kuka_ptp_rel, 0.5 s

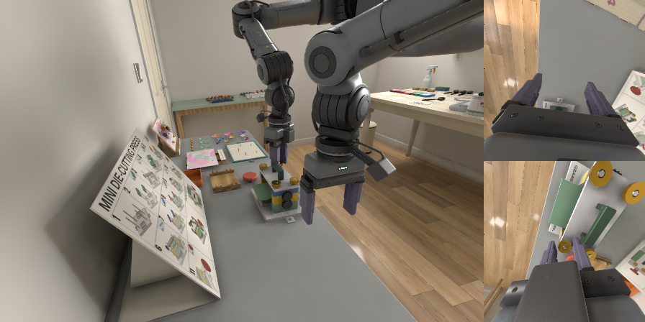R joints 90 14 -121 109 -60 -10 60, 356 -57 114, 0 0 -100, 84 54 0, 33. L joints 88 51 -113 119 -69 -13 65, 374 251 146, 0 0 -100, 100 0 0, 83. Torso joints 599. Base. Camera 606 572 439, -18 -89 -42, -97 23 -7

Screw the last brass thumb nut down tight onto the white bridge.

R: PTP_REL {A1 3.14, A2 -3.11, A3 -5.84, A4 -0.36, A5 6.13, A6 1.56, A7 -59.48}
L: PTP_REL {A1 -1.05, A2 -0.38, A3 -0.41, A4 -0.99, A5 1.03, A6 -0.79, A7 -0.74}
SET_torso({t1 9.1})
